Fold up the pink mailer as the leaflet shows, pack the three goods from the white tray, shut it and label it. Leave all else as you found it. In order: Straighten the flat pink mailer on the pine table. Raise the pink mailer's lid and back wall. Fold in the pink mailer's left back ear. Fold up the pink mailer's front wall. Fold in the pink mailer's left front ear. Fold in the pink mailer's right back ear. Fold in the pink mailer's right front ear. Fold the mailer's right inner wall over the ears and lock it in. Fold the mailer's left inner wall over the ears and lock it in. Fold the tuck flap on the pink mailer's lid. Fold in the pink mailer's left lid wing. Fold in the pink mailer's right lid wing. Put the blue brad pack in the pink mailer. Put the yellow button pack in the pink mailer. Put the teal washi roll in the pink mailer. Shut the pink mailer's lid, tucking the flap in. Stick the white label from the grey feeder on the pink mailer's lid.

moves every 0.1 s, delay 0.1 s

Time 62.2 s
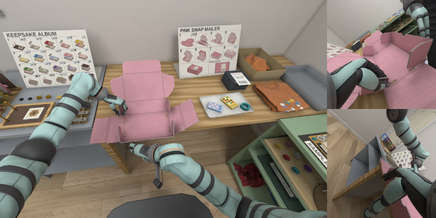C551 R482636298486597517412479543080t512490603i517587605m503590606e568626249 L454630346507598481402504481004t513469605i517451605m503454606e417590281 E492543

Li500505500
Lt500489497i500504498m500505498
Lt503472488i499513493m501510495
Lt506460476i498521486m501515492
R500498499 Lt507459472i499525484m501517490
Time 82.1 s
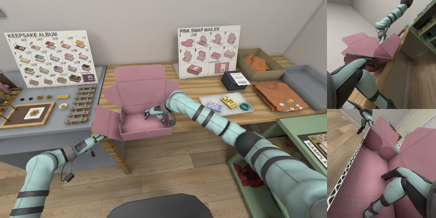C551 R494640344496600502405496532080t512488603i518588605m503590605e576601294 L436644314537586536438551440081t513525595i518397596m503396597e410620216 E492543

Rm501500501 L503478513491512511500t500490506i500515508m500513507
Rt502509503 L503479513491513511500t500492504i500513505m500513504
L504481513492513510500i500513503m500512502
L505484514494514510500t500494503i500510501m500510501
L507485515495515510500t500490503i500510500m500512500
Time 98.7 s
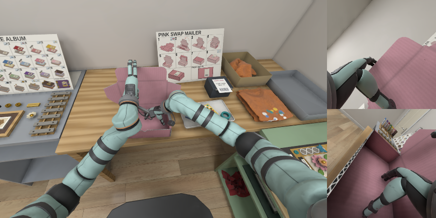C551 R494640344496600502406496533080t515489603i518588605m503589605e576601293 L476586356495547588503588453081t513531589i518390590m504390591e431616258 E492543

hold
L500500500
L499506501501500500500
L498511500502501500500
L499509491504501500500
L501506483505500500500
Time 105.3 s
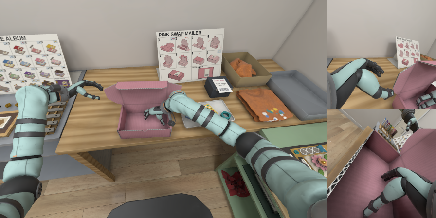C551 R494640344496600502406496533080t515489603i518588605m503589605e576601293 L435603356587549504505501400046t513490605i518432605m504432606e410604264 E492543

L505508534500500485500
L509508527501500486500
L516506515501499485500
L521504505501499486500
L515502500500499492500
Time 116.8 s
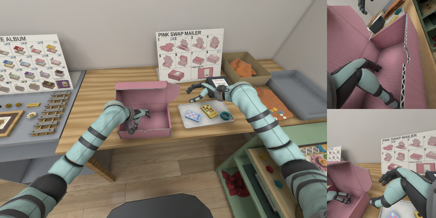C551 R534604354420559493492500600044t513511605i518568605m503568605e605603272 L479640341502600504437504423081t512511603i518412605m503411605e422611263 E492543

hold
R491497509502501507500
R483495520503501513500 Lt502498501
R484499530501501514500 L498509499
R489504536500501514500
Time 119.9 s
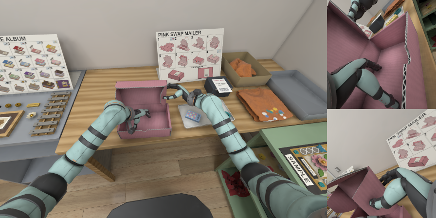C551 R506604358402517493493504600047t512508604i518568605m503568605e580615273 L479640341501600503437503423081t512512603i518412605m503408604e422611263 E492543

Rt502500501 Lt502494502m500502501
R498499501t500505500i500495500m500496500
R495497502499500500500t500506500m500495500 Lm500503501
R492496503498500500500i500495500
R492497503t501500500i500495500m500495500 Lm500504502
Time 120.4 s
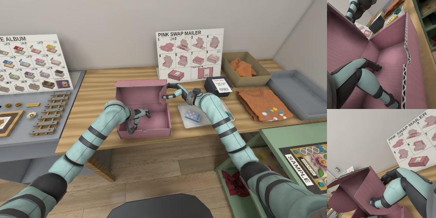C551 R504603358402517492493505600039t512512604i518564605m503564605e579615274 L478640341501600503436503423081t512512603i518412605m503408604e422611264 E492543

R493497504498500499500i500495500m500495500 Lt502493502
R493496505t501498500 Lm500505502
R493497506i500496500m500495500
R494498506i500496500m500495500 Lt502492502m501506502
R495498504501501500500i500496500
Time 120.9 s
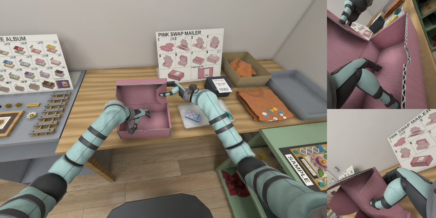C551 R501602361402517492493507600035t511509604i518558605m503557605e577613278 L479640341502600503436503423081t513512603i518412605m503408605e422611263 E492543

R496498501503501500500i500496500m500495500 Lt502491502m501507502
R496498498504500500500i500496500m500495500
R496498495504500501500i500496500m500495500 Lt502490502m500508501
R496499495503500501500i500495500m500495500
Ri500495500m500495500 Lt502491502m500509502
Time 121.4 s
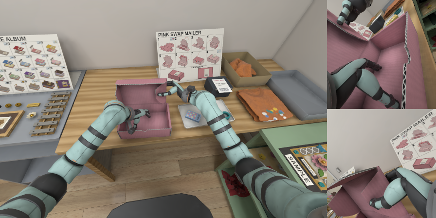C551 R500602360402517493493501600030t512509604i518552605m503551605e576614277 L478640341502600503436503423081t513511603i518412605m504408605e422611263 E492543

Ri500495500m500501500 Lt502493501
R499499500i500495500 Lt502494501m500509502
Rt501508500i500497499m500498499 Lt502496500m500510502
Rt503526496i499487494m501491497
Rt505541487i498478488m501485494
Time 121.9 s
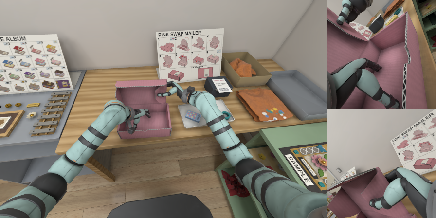C551 R500602360402517493493500600026t511510604i518548606m503549605e576615276 L479640341501600503436503423081t513511602i518412605m504409605e422610264 E492543

Rt505543482i498475484m501486492 Lt501497501m500508501
Rt503529486m500489493 Lt500496502i500502501m500505501
Rt504530485i497475485m501485493 Lt500490503i500506502m500506501
Rt504531484m502485493 Lt500483503i499510502m500508501
R503499499t502520492i498484492m500491496 Lt500484503
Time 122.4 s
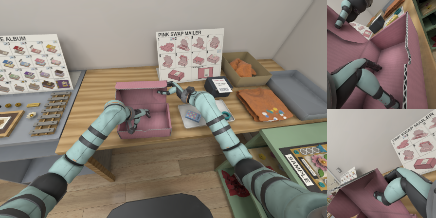C551 R499601360402517493493500600002t513526603i518540603m504541604e576615276 L479640341502600503436503423081t513511603i518416606m504409605e422611263 E492543

R509500496t500505498i500498498m500500498e504502494 Lt500486503i500504501m500507501
R518501493501500500500t500501499i500502499m500502499e510504489 Lt500489503i500501500m500504501
R529501490504500500500t500500499i500503499m499503499e517504484 Lt500493502i500498500m500502501
R535500492505500500500t500498499i500503499m499502499 Lt500496502i500497499m499501501
R535499502t500498500i500502500m499502499 Lt500497501i500496499
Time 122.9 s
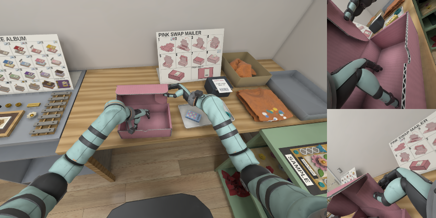C551 R508602356402517494493496600007t512524602i518544603m504545604e580616272 L479640341502600502436503423081t513509604i518417606m504412605e422611264 E492543

R528500508t500492501i500512501m499511500 Lt500498501m500500501
R514499506t500486502i500520502m500520502 Li500496499m500499501
R503499503t500486502i500520502m500518502 Lt500499501i500496499
Rt500491501i500514501m501513501
Rt500497501m501507501 Lt500499500i500498499
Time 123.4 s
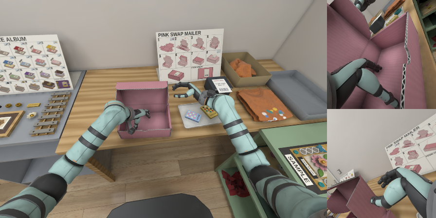C551 R518602358402517494493495600041t512510604i518565605m503564605e586615271 L479640341502600503437504423081t512510603i518413605m504413605e422611263 E492543

Ri500503500
Rm500502500
R500499498500500498500t501500500i500502500m500502500 L498508499i500497499m500498500
R505498491500498491500t500494500i500508500m500507500 L498505499t500501500m500497500
R511498485500496485500t500488500i500513500m500512500 L498500499t500502500i500495498m500496500
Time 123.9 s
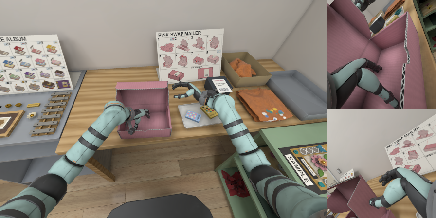C551 R519602357403523493492495600047t513509605i518569605m504570605e589614270 L479640341502600503437504423081t513510603i517414605m504413605e422611263 E492543

R513497483500496482500t500483499i500517500m500516500 L498492498t500503499i500495498m500496499
R513496483500496481500t500482498i500515499m500518499 L498484496500499499500m500497499
R512496486500496481500i500511498e522482507 L499476494500498499500
R511497491501495482500m500507499 L500473493
R510498496504492484500 L500473493
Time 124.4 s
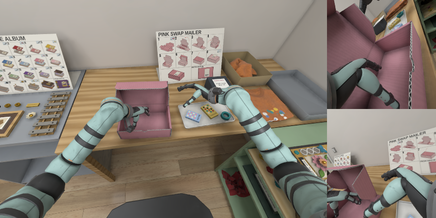C551 R526602349415552487485499599080t512489603i518590604m504590605e601606270 L478632338502600503438503422081t512513602i517412605m504408604e421610263 E492543

R509499500507489487500 L499474492e499496504
R508499502508488488500 L498476489
R508499501509487488500 L496477485
R508500500509487488500 L492481482
R508501501508488489500 L488486481
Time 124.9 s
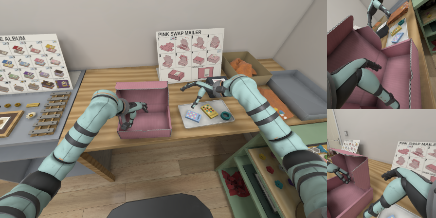C551 R532603349434573480463492593080t512488603i518590604m504591605e606598276 L477619333502600503438504422081t512513602i517412604m504408604e418608264 E492543

R508502501508488489500 L482490484
R507502501509488488500 L477493488
R507503501509488488500 L475495490
R508503500509487489500 L475496491
R508505500508487489500 L475497490e485499486
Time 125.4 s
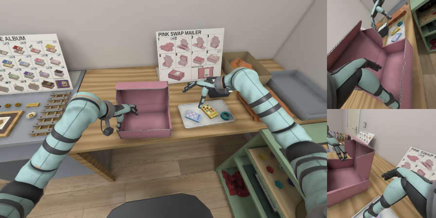C551 R537605350457588481441488580080t512488603i518590604m504591605e607592281 L466615326502600503438504422081t512513602i517411604m504408604e409607259 E492543

R508506500508488488500 L475498488e486500483
R509507500509488488500 L476498487501500500500
R509507500509488488500 L477498486502501499500
R508508500508488488500 L476498486502502498500
R509510500508488489500e496502503 L476498486502502498500
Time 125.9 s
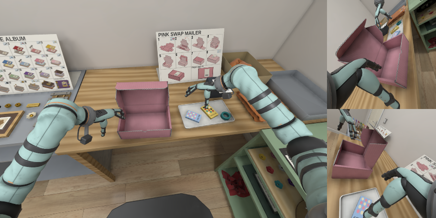C551 R543610351481598488422492562080t512488603i518590604m504591605e607590283 L453615320504600505437506422081t513513602i517411604m504408604e400606249 E492543

R510511500509488489500 L476498487503502498500
R510515501508488489500 L476499487503501498500e491502474
R511527503505492492500 L476499487503501498500e493502475
R511534505503497496500 L478499488502502498500e493500478
R507522503501499499500 L487499493
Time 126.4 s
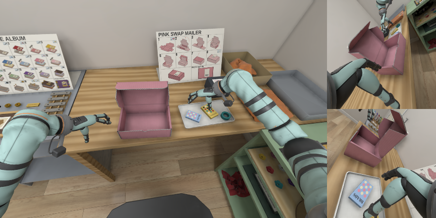C551 R549621353499600499411500545080t512488603i518590604m504591605e606592283 L440614313508599510435513425081t513513602i517411604m504408604e393606235 E492543

hold
L500499499500500500500
hold
L500499499
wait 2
R501498498
hold
